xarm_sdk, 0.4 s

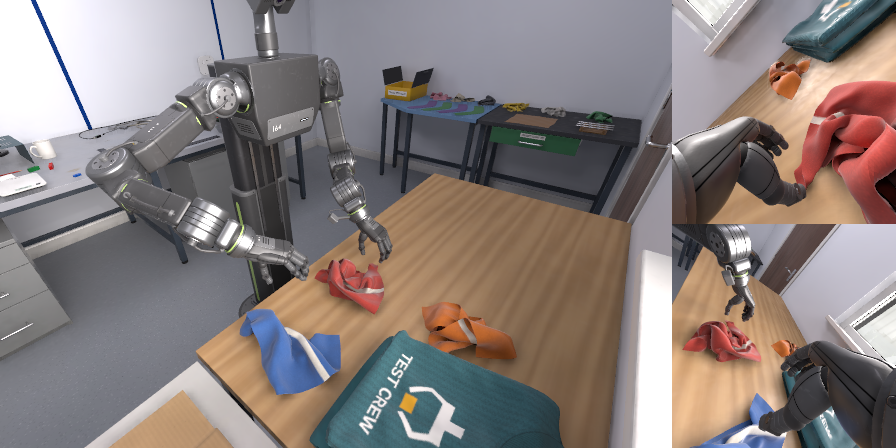R 469 -368 962, 11 14 -98, 63 76 18, 60, tips 12 3 104, 18 75 105, 3 75 105, -11 76 102, -22 74 92. L 487 -66 835, 1 0 -100, -100 -10 -1, 47, tips 12 -9 104, 18 -70 105, 3 -69 105, -10 -70 102, -23 -72 92. Base. Camera 886 -680 1412, -55 63 -54, 76 64 -3
right.set_servo_cartesian([468.8, -368.4, 962.4, 169.9, 0.0, 140.5])
right.set_gripper_position(628)
right.move_thumb(12.4, 3.1, 104.5)
right.move_index(17.7, 75.3, 105.4)
right.move_middle(3.5, 75.2, 105.1)
right.move_ring(-11.0, 75.6, 102.4)
right.move_little(-22.3, 74.3, 91.8)
left.set_servo_cartesian([486.6, -66.5, 834.6, -179.7, -0.1, -84.5])
left.set_gripper_position(500)
left.move_thumb(12.5, -9.3, 104.4)
left.move_index(17.8, -69.5, 105.2)
left.move_middle(3.1, -69.2, 105.3)
left.move_ring(-10.4, -69.7, 102.4)
left.move_little(-23.0, -71.7, 91.9)
base.move(0.0, 0.0, 0.0)

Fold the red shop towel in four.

right.set_servo_cartesian([469.0, -368.3, 962.4, 169.9, 0.0, 140.5])
right.move_thumb(12.4, 3.4, 104.5)
right.move_index(17.7, 75.5, 105.4)
right.move_middle(3.5, 75.4, 105.1)
right.move_ring(-11.0, 75.8, 102.4)
right.move_little(-23.1, 76.7, 90.5)
left.set_servo_cartesian([487.0, -65.5, 802.9, -179.7, 0.2, -86.4])
left.set_gripper_position(491)
left.move_thumb(12.5, -10.4, 104.4)
left.move_index(17.8, -68.5, 105.2)
left.move_middle(3.1, -69.3, 105.4)
left.move_ring(-10.4, -68.7, 102.4)
left.move_little(-23.0, -70.7, 91.9)
base.move(0.1, -0.1, 0.0)
